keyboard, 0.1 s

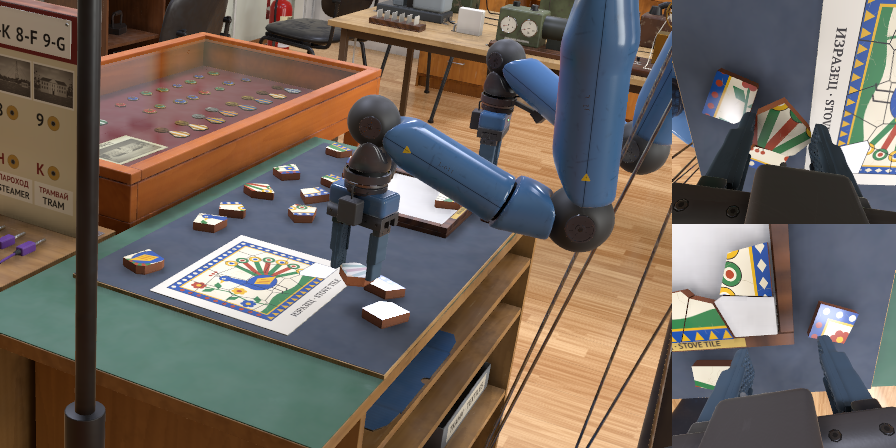R 366 612 1902, -1 100 -1, 32 1 95, 61. L 93 611 1370, -1 100 -1, -83 0 56, 52. Base. Camera 687, 4 37 93, 99 -10 0

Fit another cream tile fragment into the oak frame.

R> d19 w19 e4 L> d6 w30 e9 x10
